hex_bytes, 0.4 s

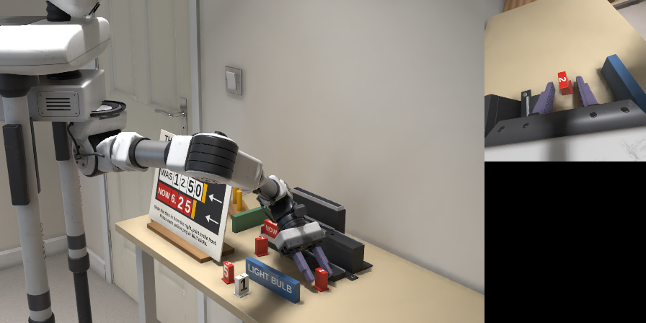R 174 720 1369, 41 63 -66, -84 -1 -54, 42. Base. Camera 753, 0 31 95, 100 0 0

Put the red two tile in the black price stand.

8008008007F97FF807FFF800800800
